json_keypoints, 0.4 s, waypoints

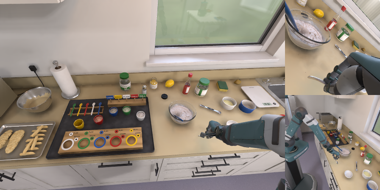R 512 204 73, 0 0 -100, 92 39 0, 0, tips 15 37 125, 24 49 125, 7 53 125. Base. Head 42 45. Camera 1 228 751, 52 47 -71, 67 -74 0
{"arm": {"points": [511.3, 204.3, 193.3, 502.3, 200.4, 73.3, 520.7, 208.1, 73.3], "thumb": [14.6, 37.1, 124.6], "index": [24.2, 48.6, 125.2], "middle": [6.9, 52.9, 125.0]}, "base": [0.0, 0.0, 0.000], "head": [0.731, 0.789]}

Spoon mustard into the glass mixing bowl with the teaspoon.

{"arm": {"points": [511.8, 203.8, 276.0, 502.8, 199.8, 156.0, 521.5, 207.6, 156.0], "thumb": [16.6, 48.1, 120.6], "index": [22.4, 44.1, 123.5], "middle": [5.9, 47.9, 122.0]}, "base": [0.3, 0.0, 0.001]}
